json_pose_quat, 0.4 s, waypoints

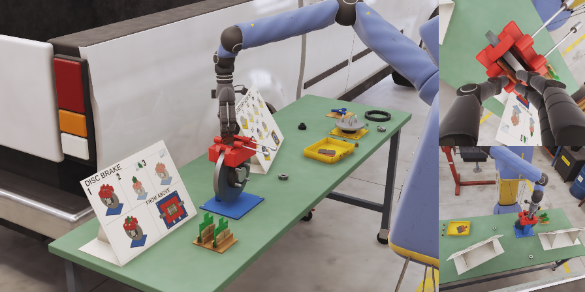R 860 -19 298, -9 10 -99, -72 68 14, 12, tips 0 -18 177, 15 17 178, -15 17 178. Base. Camera -343 1772 1125, 52 -76 -38, -82 -57 0
{"arm": {"position": [0.860, -0.019, 0.298], "rotation": [0.023, 0.393, -0.917, -0.067], "gripper": 0.012, "thumb": [0.000, -0.018, 0.177], "index": [0.015, 0.017, 0.178], "middle": [-0.015, 0.017, 0.178]}, "base": [0.000, 0.000, 0.000]}

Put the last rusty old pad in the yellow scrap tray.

{"arm": {"position": [0.861, -0.019, 0.297], "gripper": 0.001, "thumb": [0.000, -0.012, 0.177], "index": [0.015, 0.010, 0.178], "middle": [-0.015, 0.012, 0.178]}}
